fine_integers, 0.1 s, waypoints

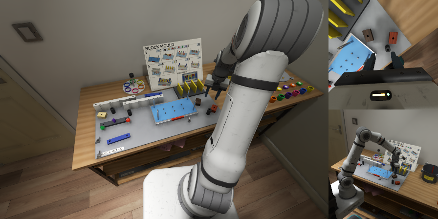R 508 -179 142, -1 1 -100, -46 -89 -1, 45. Base. Camera 0 142 678, 63 -6 -77, -10 -99 0
50764,-17877,14173,-30428,7477,136,4548,0,0,0

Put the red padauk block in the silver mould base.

51123,-22372,8904,-29959,9263,11,4548,66,0,0
